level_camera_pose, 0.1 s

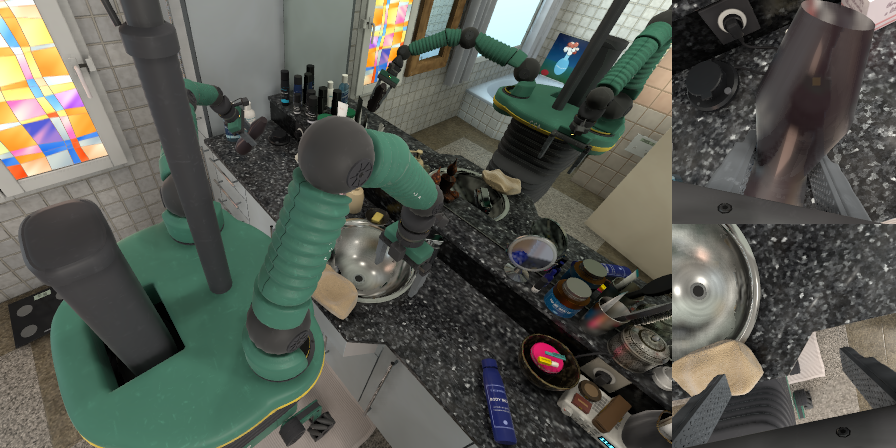R 215 681 492, 0 100 0, 63 0 -78, 110. L -289 789 1251, 41 84 35, 14 32 -94, 48. Base. Camera 1743, 6 72 69, 100 -9 0
R554670373500600500563500422110 L428697563541584535514532406048 B500500500

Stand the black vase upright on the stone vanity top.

L430697563549578538527527408039
